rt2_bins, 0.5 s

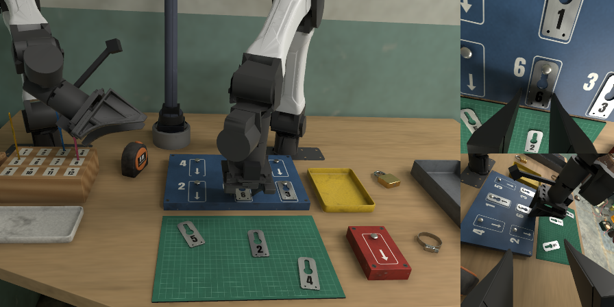R 252 -42 175, 19 83 -53, 81 18 56, 75. L 278 161 33, 0 -2 -100, 0 100 -2, 43. Camera 929 66 478, -87 9 -48, 7 100 5

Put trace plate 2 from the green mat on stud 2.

0 128 128 128 128 128 128 0 144 132 151 132 127 128 109
